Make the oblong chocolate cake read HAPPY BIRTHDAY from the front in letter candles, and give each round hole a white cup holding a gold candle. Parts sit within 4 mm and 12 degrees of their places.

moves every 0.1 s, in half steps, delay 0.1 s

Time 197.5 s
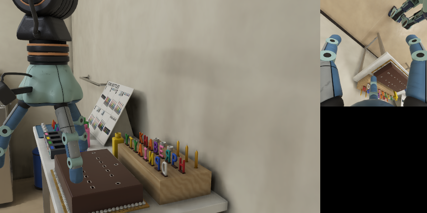C510 R459543367501600500435501576142t500418647i571541647m429541647e376456378

hold
R500494500
R502478500e500480500
R502460502e500460498
R504450503500500498500e500448498
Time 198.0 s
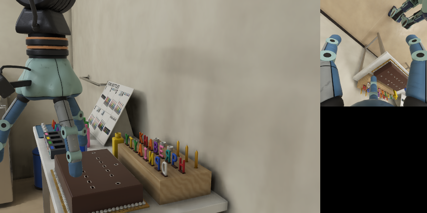C510 R459539367501600500435501576142t500418647i571541647m429541647e376454378

R504454503e501450496
R500458500500500500500e503452496
R496476499500500502500e507456495
R496492497e506470497
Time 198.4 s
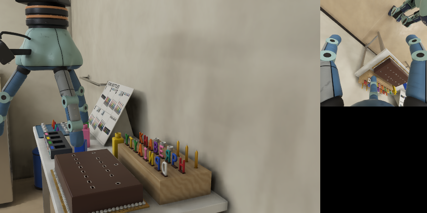C510 R459529367502600500435501576142t500418647i571541647m429541647e376443377

R498502498
hold
hold
hold
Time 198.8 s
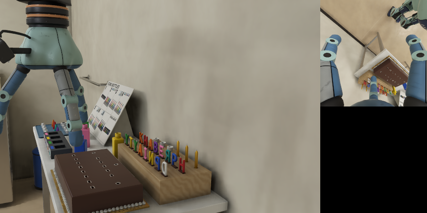C510 R459529367501600500435501576142t500418647i571541647m429541647e377439377

hold
R504500503 B502503498
B506507495
B511513491
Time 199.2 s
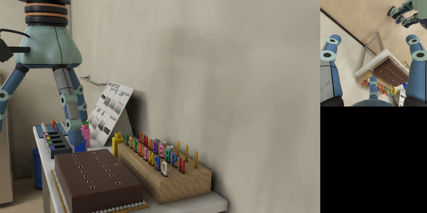C510 R459529367501600500435501576142t500418647i571541647m429541647e376440377

B515518487
B518523483
B521527480
B524530478
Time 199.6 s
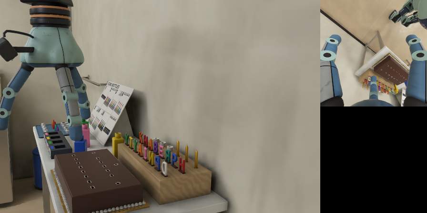C510 R458529374501600500439501579142t500418647i571541647m429541647e376440386

B526532477
B527534475
B528535474
B529535474
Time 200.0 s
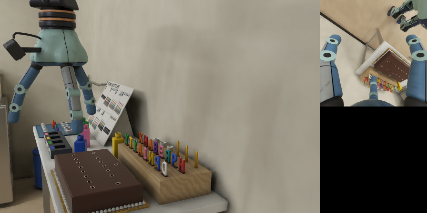C510 R458529385501600500445501583142t500418647i571541647m429541647e376440402

B529535474
B528534475
B526532476
B523529478
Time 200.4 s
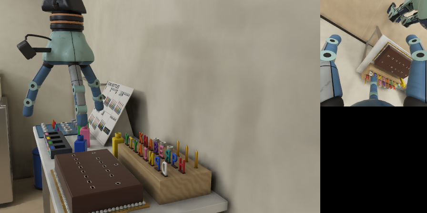C510 R458529397501600500451501587142t500418647i571541647m429541647e378440420

B520525481
B516521485
B513517488
B509512492
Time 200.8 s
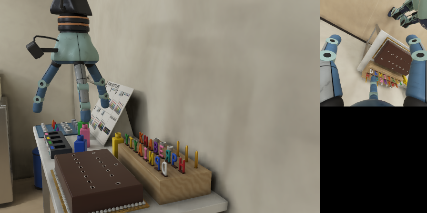C510 R459529405501600500456501590142t500418647i571541647m429541647e381440434

B505506495
hold
hold
hold
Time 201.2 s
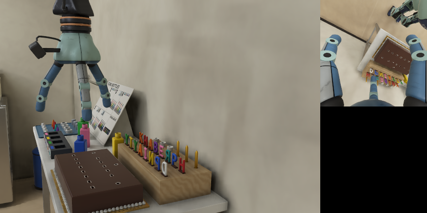C510 R459529406501600500457501590142t500418647i571541647m429541647e381440437

hold
hold
hold
hold
R499502508500502500500t500504500i496498500m504498500
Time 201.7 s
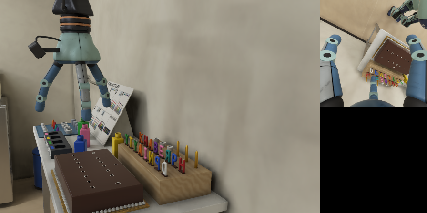C510 R459529406501600500457501590142t500418647i571541647m429541647e381440437

R499502520500504500500t500512500i490494500m510494500
R497504536500506500500i490494500m510494500
R495506550500508500500t500503501i496498501m504498501
R493508564500512500500t500514502i481489503m519489503
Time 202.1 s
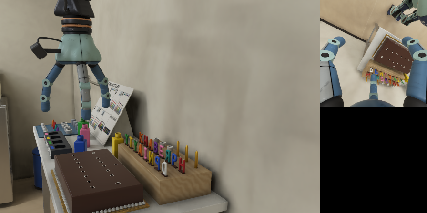C510 R459529411501600499460501592128t500428647i562536647m438536647e380439438

R494510576500514500500t500500499i499499499m501499499
R495512586502516500500
R493514596502518502500t500497499i502501499m498501499
R493514600502520502500t500499500i504503499m496503499
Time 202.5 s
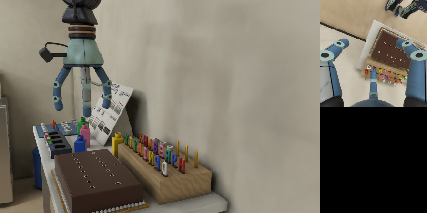C510 R457532427501600499470501595115t500432647i556532648m444532648e377439441

R492514604502520500500t500501500
R492514606502520500500i503502499m497502499
R492514604502520500500
R492514602502518500500
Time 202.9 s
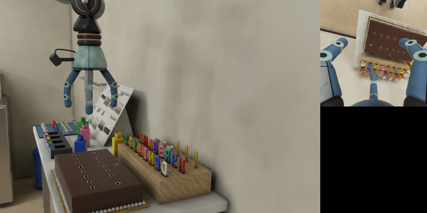C510 R456535450500600499484501599121t500431647i559534647m441534647e376438444

R493514598502518500500
R494514590502518500500
R495512584502516500500
R497508570502512500500
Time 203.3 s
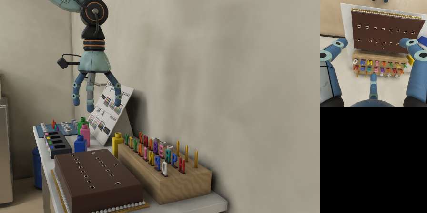C510 R454538471500600499498501600122t500431647i560535647m440535647e379439447

R496508558502510500500
R497506540502508500500
R499504524
R498502512502502500500
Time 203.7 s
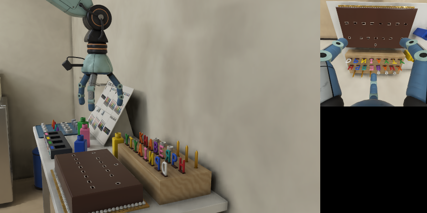C510 R453539484500600499506501600122t500431647i560535647m440535647e382440450

hold
hold
hold
R505504507t500513500i490494500m510494500
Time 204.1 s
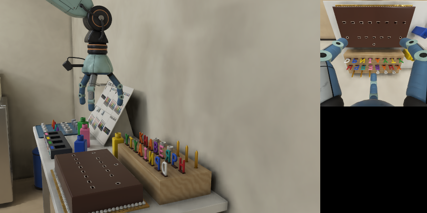C510 R453540485500600500507500600122t500431647i560535647m440535647e382440450

R512508514
R517514522i490494500m510494500
R522520533t500505500i490494500m510494500
R529524542i489494500m511494500
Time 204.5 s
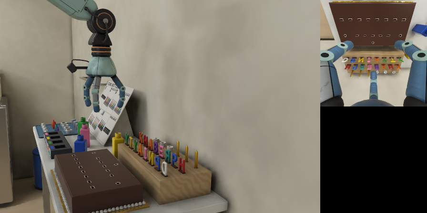C510 R456542489500600500507500600098t500444647i550529647m450529647e385441452

R534528549t500503500i489494500m510494500
R537532553t500506500i490494500m510494500
R537534555t500508500i490494500m510494500
R537534553t500508500i490494500m510494500
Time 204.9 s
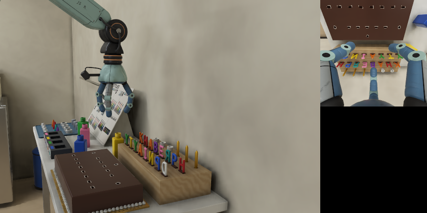C510 R463548500500600500507500600077t500449647i538522647m462522647e395446459

R537534555t500511500i490494500m510494500
R537534555t500512500i489494500m511494500
R537534555t500512500i490494500m511494500
R537534553t500513500i491495500m510495500
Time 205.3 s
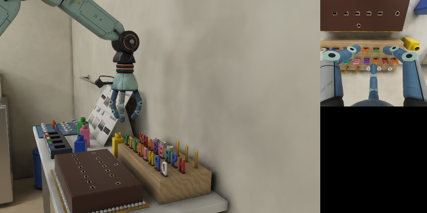C510 R471556512500600500507500600050t500462647i526515647m474515647e406454468

R537534553t500513500i495497500m505497500
R537536553t500512500i496498500m503498500
R535536553t500508497i488493495m512493495
R532534547t500504500i499499500m501499500
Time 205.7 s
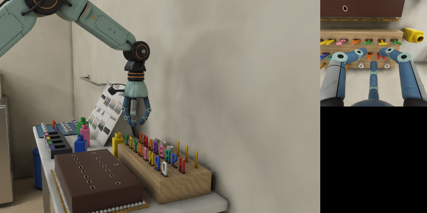C510 R480564524499600500507500600029t500477647i519511647m481511647e415464477

R529532540
R522528533
R517522524
R512518516
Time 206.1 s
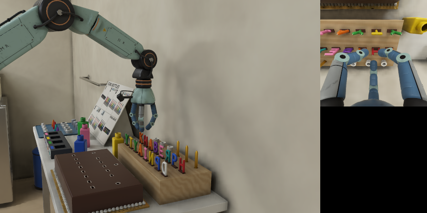C510 R485570533500600500507500600025t500479647i518510647m482510647e421474484

R507514509
R503508504
hold
R500500500
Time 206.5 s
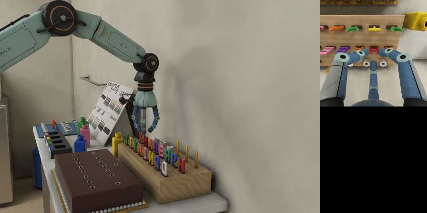C510 R487573535500600500507500600026t500479647i518510647m482510647e423478485

hold
R500502500
R498512502
R498524502
R498530502
R500532502t500506500i495498500m504498500
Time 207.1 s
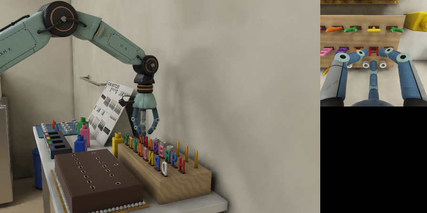C510 R486575535500600500507500600026t500479647i518510647m482510647e423479486

R500524500
R500514500t500506500i495497500m505497500
R500506500t500506500i495497500m505497500
Ri495497500m505497500
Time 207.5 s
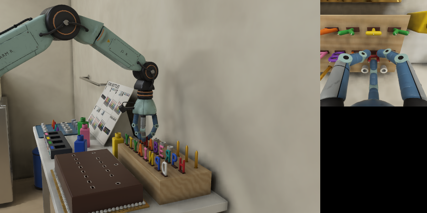C510 R486580535500600500507500600017t500485647i514508647m485508647e424481487

Rt500502499i498499499m502499499
Rt500505498i493496497m507496497
hold
hold
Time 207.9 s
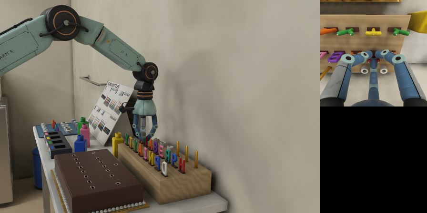C510 R486581535500600500507500600008t500489646i510506646m489506646e424481487

R500496500t500504498
R500490500
R500476500
R500464500
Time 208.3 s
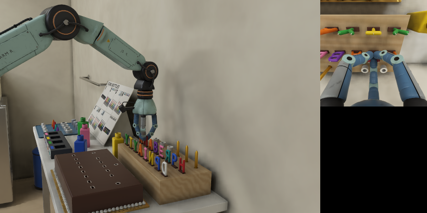C510 R486580535500600500507500600003t500491646i507504645m490506646e424480487

R500454500
R496446497t500502499m505497497
R482438485500500498500t500502499
R461436473501500496500
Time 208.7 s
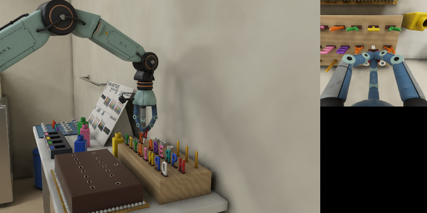C510 R486570535500600500507500600002t500492645i507504645m491505646e422476485

R438454453503500492500
R419482441505500491500
R412504436505500493500
R412516436503500492500
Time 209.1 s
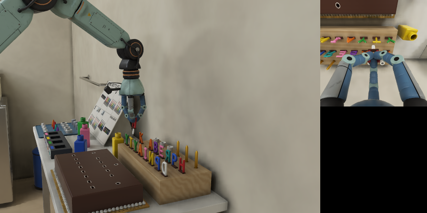C510 R474561526506600503507496600002t500492645i507504645m491505646e409459476

R416528436503500490500
R417534438503500490500
R427538446503500492500
R443536458503500492500
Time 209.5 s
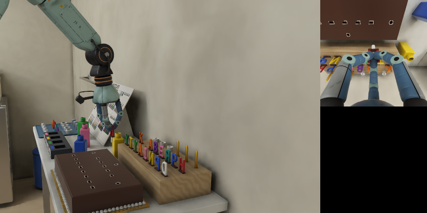C510 R455566512514599507507492599002t500492645i507504645m491505646e396448466

R465532473503500494500
R482526485
R493516493500500500500
hold
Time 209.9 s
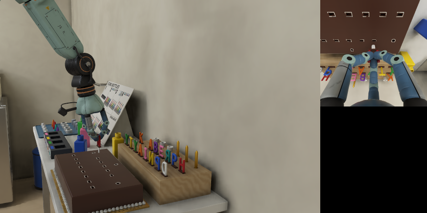C510 R447573506518598509506490599002t500492645i507504645m491505646e392446463

hold
hold
R498512502502500500500
R496524501504498501500
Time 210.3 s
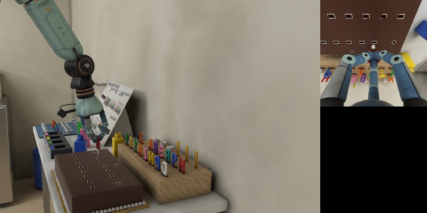C510 R446574505518598509506489599002t500492645i507504645m491505646e392446464

R498522502
R502512502
R502510502
R500510500
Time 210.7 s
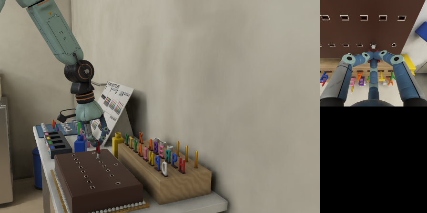C510 R446578506518598511505488599002t500492645i507504645m491505646e395447465

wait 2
R500500500
hold
R500502500
R500510500
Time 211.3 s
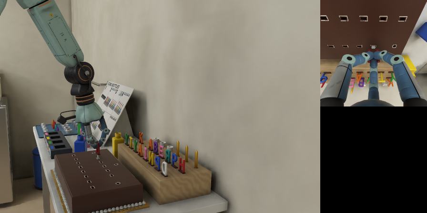C510 R446579506518598511505488599002t500492645i507504645m491505646e396448466

R500520500
R500520500
R500514500
R500508500t500499500i501501500m501499499
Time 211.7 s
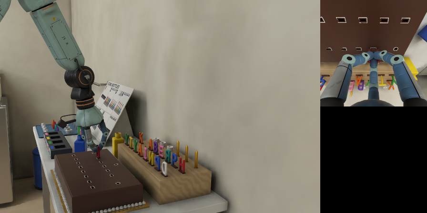C510 R446583506518598511505488599002t500492645i507504645m491505646e398449468

Rt500492501i507504501m495503500
Rt500488501i511507501m491505501
Rt500489501m490506501
Rm491505502
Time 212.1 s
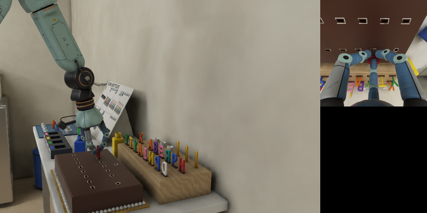C510 R446584506518598511505488599016t500483646i514508646m487508646e398450468

Ri503502501m495503501
Rm499500500
R500498500
R500486500m501499500
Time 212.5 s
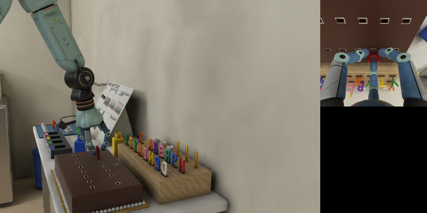C510 R446584506518598511505488599027t500479646i518511647m481511647e398450468

R500472500
R500454500
R506442503
R531452512498500502500
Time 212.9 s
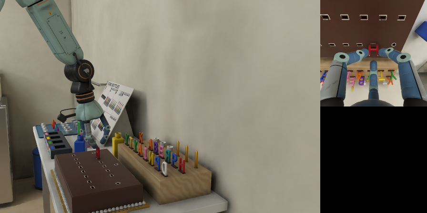C510 R446576506518598511505488599027t500479646i518511647m481511647e394447465

R561470524497500504500
R582484535495500507500
R590492538495500509500
R592496539495500509500
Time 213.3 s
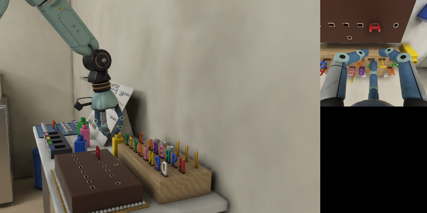C510 R460569512514599508506491599027t500479646i518511647m481510647e398449466

R594498539495500509500
R592502539495502509500
R586506536495502509500
R574508532495500507500
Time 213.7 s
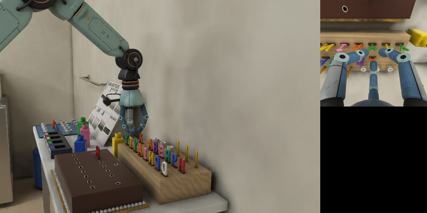C510 R480569519506600504507496600027t500479646i518511647m481510647e412461474

R561512526495500507500
R540516515497500506500
R523516509
R510508503500500500500
